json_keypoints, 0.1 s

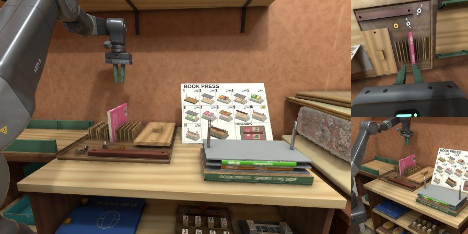R 656 340 1085, 0 6 -100, -41 91 5, 17. Base. Camera 73 -326 1118, 83 51 -24, 52 -85 0
{"arm": {"points": [656.1, 333.4, 1204.5, 663.5, 323.1, 1083.8, 648.0, 357.1, 1085.7]}, "base": [0.0, 0.0, 0.000]}

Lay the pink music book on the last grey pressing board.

{"arm": {"points": [652.2, 366.0, 1207.6, 660.0, 349.5, 1087.5, 643.3, 383.0, 1087.6]}}
